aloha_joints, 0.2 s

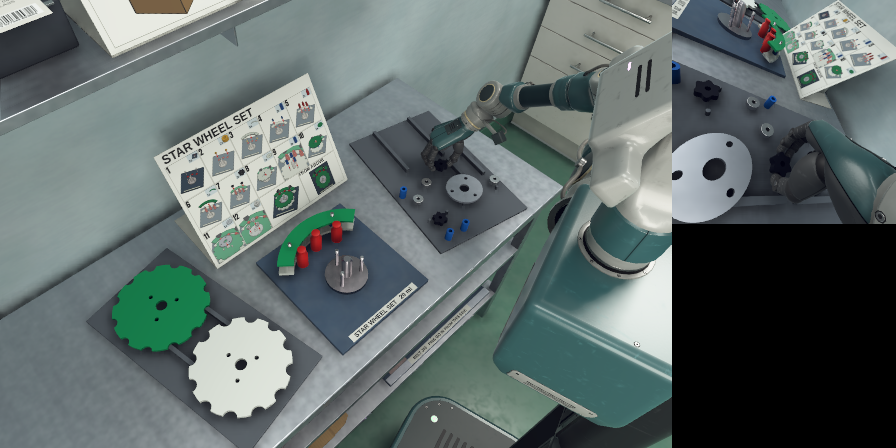R joints 18 78 -54 65 144 -42 -94, 405 -526 812, 1 -1 -100, 77 64 0, 29, tips 15 25 124, 24 70 125, 6 69 125, -10 41 57, -22 41 53. Torso joints 781. Base. Camera 147 420 1812, 31 -51 -80, -85 -53 1
[0.307, 1.365, -0.945, 1.134, 2.513, -0.741, -1.643, 0.31, 0.015, 0.025, 0.124, 0.024, 0.070, 0.125, 0.006, 0.069, 0.125, -0.010, 0.041, 0.057, -0.022, 0.041, 0.053, 0.781, 0.000, 0.000, 0.000]

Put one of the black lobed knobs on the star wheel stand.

[0.357, 1.414, -0.944, 1.248, 2.424, -0.762, -1.558, 0.15, 0.017, 0.043, 0.119, 0.023, 0.059, 0.123, 0.005, 0.061, 0.122, -0.010, 0.041, 0.057, -0.022, 0.042, 0.051, 0.781, 0.000, 0.000, 0.000]
